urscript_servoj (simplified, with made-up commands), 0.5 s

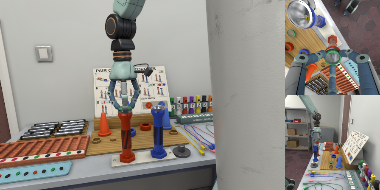R joints -15 20 117 -4 36 -82, 396 110 205, -1 0 -100, -17 99 0, 39, tips 0 -27 147, 25 14 147, -24 14 146. Torso joints 272. Base. Camera -134 303 351, 88 -43 -19, -45 -89 -3
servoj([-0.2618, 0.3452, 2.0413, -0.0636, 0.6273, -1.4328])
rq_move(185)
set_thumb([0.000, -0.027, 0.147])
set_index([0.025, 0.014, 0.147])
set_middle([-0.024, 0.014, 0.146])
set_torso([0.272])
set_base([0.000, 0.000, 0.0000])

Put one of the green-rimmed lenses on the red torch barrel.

rq_move(172)
set_thumb([0.000, -0.031, 0.147])
set_index([0.028, 0.016, 0.147])
set_middle([-0.028, 0.017, 0.146])
set_base([0.000, 0.000, 0.0003])
